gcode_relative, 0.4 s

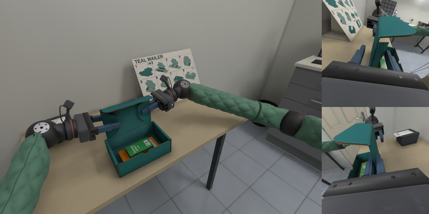R 888 101 147, -3 98 -17, 100 3 0, 8. L 884 228 147, 3 -98 -18, -100 -3 0, 56. Base. Camera 385 313 504, 73 -43 -54, -52 -85 -2

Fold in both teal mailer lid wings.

T1 G91 G1 X0.0 Y0.4 Z-0.1 A0.0 B0.0 C0.0 S0.0
T2 G91 G1 X-4.8 Y52.5 Z-0.2 A0.7 B-1.7 C-0.1 S48.2
